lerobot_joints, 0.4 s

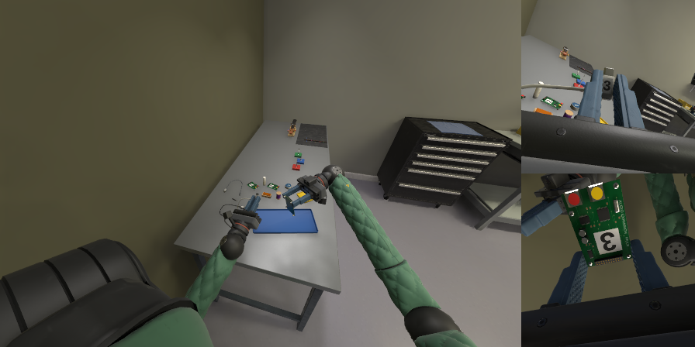R joints 44 7 -47 91 -59 99 121, 587 187 329, -84 51 -18, -53 -84 13, 49. L joints -23 9 5 135 139 13 65, 579 335 263, 96 11 25, 4 -96 28, 14. Torso joints 861. Camera 135 47 786, 69 41 -59, 51 -86 0
{"right_j1.pos": 43.5, "right_j2.pos": 6.9, "right_j3.pos": -47.0, "right_j4.pos": 91.3, "right_j5.pos": -59.0, "right_j6.pos": 99.1, "right_j7.pos": 121.4, "right_grip.pos": 44, "left_j1.pos": -22.6, "left_j2.pos": 9.1, "left_j3.pos": 4.7, "left_j4.pos": 135.4, "left_j5.pos": 139.0, "left_j6.pos": 12.5, "left_j7.pos": 65.5, "left_grip.pos": 12, "t1.pos": 861.1}

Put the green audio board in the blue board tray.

{"right_j1.pos": 42.7, "right_j2.pos": 3.4, "right_j3.pos": -43.3, "right_j4.pos": 86.6, "right_j5.pos": -48.2, "right_j6.pos": 100.8, "right_j7.pos": 120.7, "right_grip.pos": 36, "left_j1.pos": -22.4, "left_j2.pos": 7.5, "left_j3.pos": 2.2, "left_j4.pos": 132.3, "left_j5.pos": 134.4, "left_j6.pos": -7.5, "left_j7.pos": 64.6, "left_grip.pos": 0, "t1.pos": 861.2}
